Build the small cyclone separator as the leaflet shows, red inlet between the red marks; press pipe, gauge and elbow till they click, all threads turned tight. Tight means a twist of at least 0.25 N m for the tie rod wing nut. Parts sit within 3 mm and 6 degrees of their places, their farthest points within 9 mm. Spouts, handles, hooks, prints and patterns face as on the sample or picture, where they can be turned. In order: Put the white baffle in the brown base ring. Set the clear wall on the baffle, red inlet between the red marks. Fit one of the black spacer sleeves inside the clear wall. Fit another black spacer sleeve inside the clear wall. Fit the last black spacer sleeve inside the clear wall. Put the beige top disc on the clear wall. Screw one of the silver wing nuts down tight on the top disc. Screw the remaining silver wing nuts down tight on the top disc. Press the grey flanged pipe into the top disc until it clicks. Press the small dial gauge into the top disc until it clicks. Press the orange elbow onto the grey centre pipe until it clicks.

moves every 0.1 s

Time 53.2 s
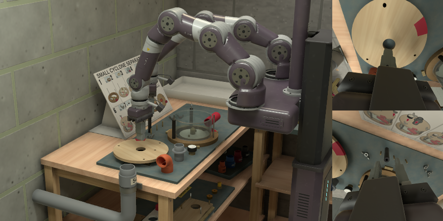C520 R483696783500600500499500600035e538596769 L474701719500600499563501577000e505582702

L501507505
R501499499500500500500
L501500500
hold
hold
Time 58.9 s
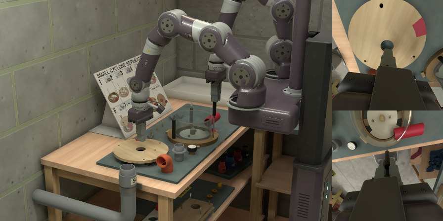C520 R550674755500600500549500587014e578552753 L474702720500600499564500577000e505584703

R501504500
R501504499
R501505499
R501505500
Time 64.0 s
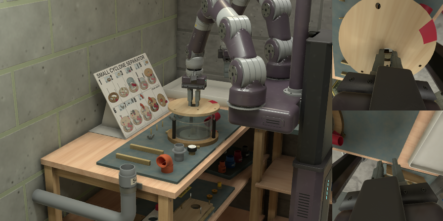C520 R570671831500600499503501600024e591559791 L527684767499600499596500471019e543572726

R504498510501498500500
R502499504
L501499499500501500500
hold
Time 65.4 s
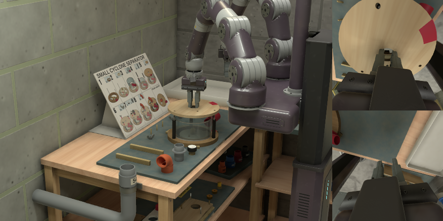C520 R571671834500600500501500600024e591560792 L527686767500600499595500468019e543573727

L500504498
L501503498
L501503499
hold
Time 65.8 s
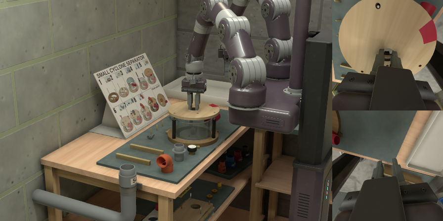C520 R571671834500600500501500600024e591560792 L527688767500600499595500468019e543575728

hold
hold
L500502499501500500500
L500505499
L500508499
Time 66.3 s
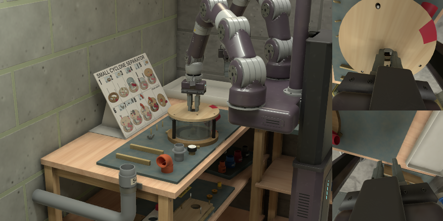C520 R571671834500600500501500600024e591560792 L527689767500600500595500468019e542576728

L501508498
L501507498
L501507498
L501507498
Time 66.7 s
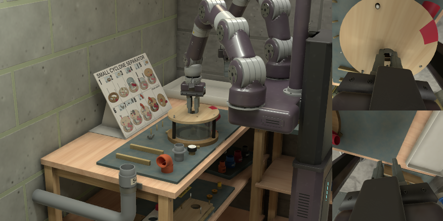C520 R571671834500600500501500600024e591560792 L527692767502600498595498467019e541578729

hold
hold
R500498499
hold
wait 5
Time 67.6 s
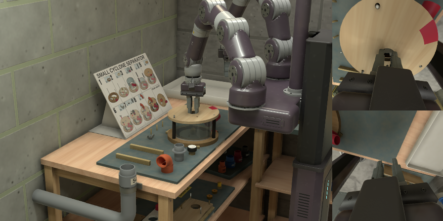C520 R571670834500600500501500600024e591560792 L527692767501600498594498467019e541578729

L501499498
L501495498
L500493499502500502500
L500495498
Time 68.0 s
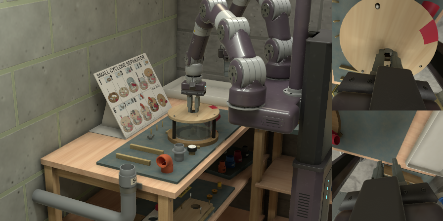C520 R571670834500600500501500600024e591560792 L527690767500600499594500467019e542577729

L500500498
L500504499
L500505499
L501504499
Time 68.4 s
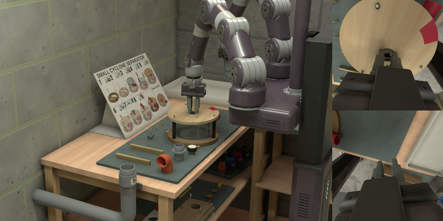C520 R571670834500600500501500600024e591560792 L527692767499600499595500467019e542578729

L501503499
hold
hold
hold
hold
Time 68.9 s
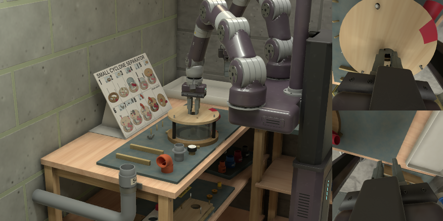C520 R571670834500600500501500600024e591560792 L527693767498600499595501467019e542578729

L501501498500500499490
L501501498500500499490
L501500498500500499493
L500499499
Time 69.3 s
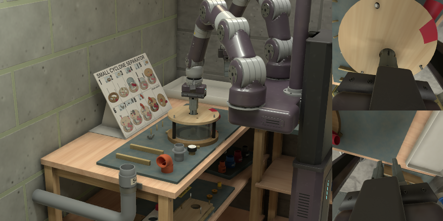C520 R571670834500600500501500600024e591560792 L527693767499600499595501467002e542578729

R500499498500500500512 L500498499
R496502497 L500493498
R489506496 L500486496
R477512493501501500500 L496478489500497499500
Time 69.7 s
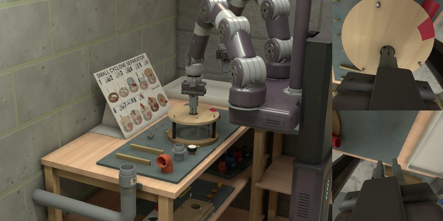C520 R567673834500600500501500600024e589561793 L527689766499600499595501468002e542576728

R467517490501502500500 L491473479500493499500
R461521488500502500500 L485477467500488500500
R457522487500502501500 L482484457500485500500
R456523487500502501500 L480489453500484500500
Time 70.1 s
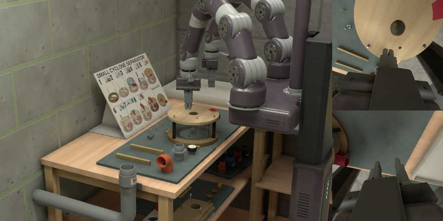C520 R550682829501600500505500600036e578568794 L520681751500600500599500486002e540566718

R456523487500502501500 L479491452499483500500
R456523488500502501500 L479491452499483500500
R456523488500502501500 L479491452499483500500
R456524487500502501500 L480491452499484501500
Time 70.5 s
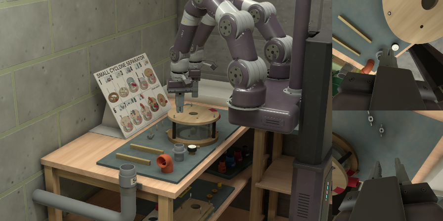C520 R531693825501600499508501600036e565579795 L510677732500600500599500511002e534560706

R456523487501503501500 L479491452499484501500
R458523487501503501500 L479491452499483500500
R460523489 L480491451499483500500
R467523491500501501500 L480491453499484500500
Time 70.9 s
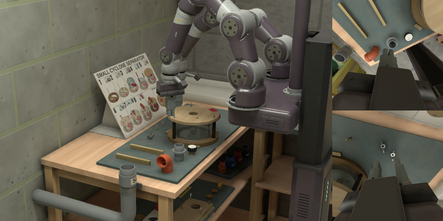C520 R515702821501600500511500599036e553592793 L502674714500600500595500532002e531556693

R476521493 L481492455499485500500
R487516496500501502500 L484493462499486501500
R495511498 L488494469499489501500
L492495479499493500500
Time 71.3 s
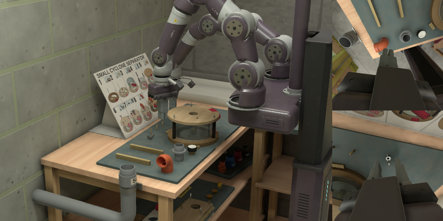C520 R508710819500600500512500599036e549601792 L494670697500600500586500551002e529554683

L495497487499496500500
L497498493
hold
hold
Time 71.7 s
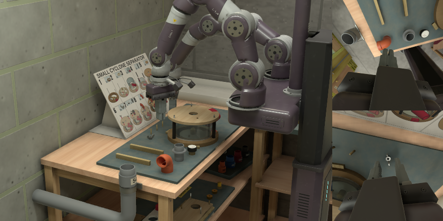C520 R508710819500600500512500599036e549601792 L493670695500600500585500553002e528553682

hold
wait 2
R501500501
hold
R501499500
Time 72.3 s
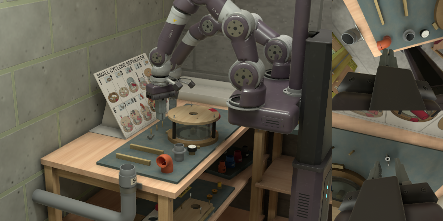C520 R508710819500600500512500599036e549602792 L493670695500600499585500553002e528553682

hold
hold
R501504499500500500488
R501509499
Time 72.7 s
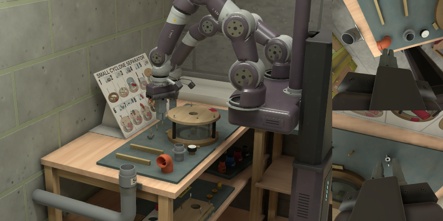C520 R508712819500600500512500599024e549602792 L493670695500600500585500553002e528553682

R501514500500501500500
R500515500
R500511500
R501506500
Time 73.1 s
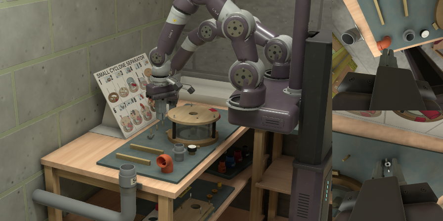C520 R508717819500600500513500599024e548607793 L493670695500600499585500553002e528553682

R501503499
R501502499
hold
hold
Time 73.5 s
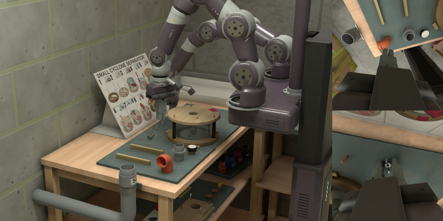C520 R509718819500600500513500599024e548608793 L493670695500600500585500553002e528553682

R500499500500500500476
hold
hold
hold
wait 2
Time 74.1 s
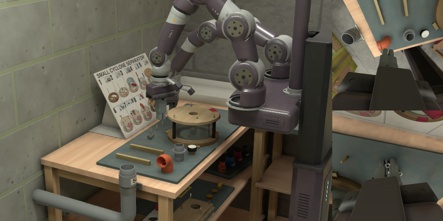C520 R508718819500600500513500599013e548609793 L493670695500600500585500553002e528553682

R501491499
R502481499500499500500
R503467497500496500500
R506457493500492500500
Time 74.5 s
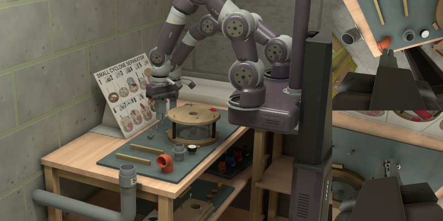C520 R509708819499600500509500600013e549602792 L493670695500600499585500553002e528553682

R512454483500480499500
R518456474500468499500
R522459469500461499500
R524463466500458499500
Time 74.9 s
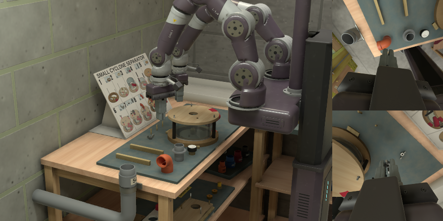C520 R516690808499600501462499593013e555581785 L493670695500600499585500553002e528553682

R525467466500456499500
R525472466499456499500
R524482466499456498500
R524491466500456499500
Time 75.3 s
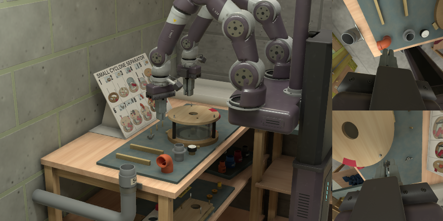C520 R525680793499600501414499551013e563567775 L493670695500600499585500553002e528553682

R524496466500456499500
R524497466500456499500
R524498466499456499500
R524498466499456499500
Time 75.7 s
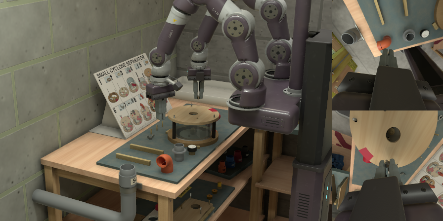C520 R534679780500600501400500496013e568561767 L493670695500600499585500553002e528553682

R524498466500456500500
R524498466500456500500
R524498466499456499500
R524498467499457499500
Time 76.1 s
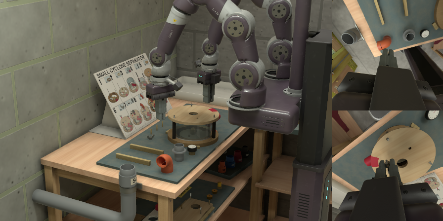C520 R545678764500600501428500430013e574557759 L493670695500600499585500553002e528553682

R522501470499461500500
R519504474499467500500
R513507483500478499500
R507508492500489500500
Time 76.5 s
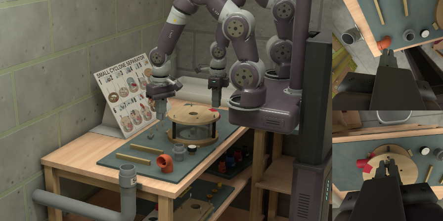C520 R551680755500600501462501407013e576557753 L493670694500600500585500553002e528553682

R503506497499496500500
hold
hold
hold
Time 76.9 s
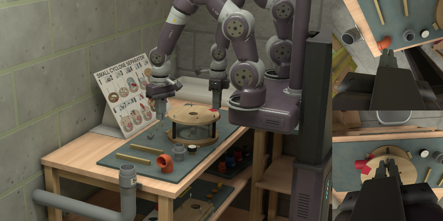C520 R551681755500600500464500407013e575558753 L493670695500600500585500553002e528553682

R499504500
R497510501
R496512502
R496511502
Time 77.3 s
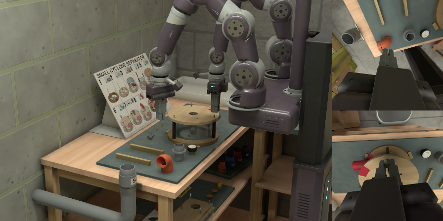C520 R549686755500600500464500407013e571560754 L493670695500600500585500553002e528553682

R498508501
R500505500
R501504500
R501504500
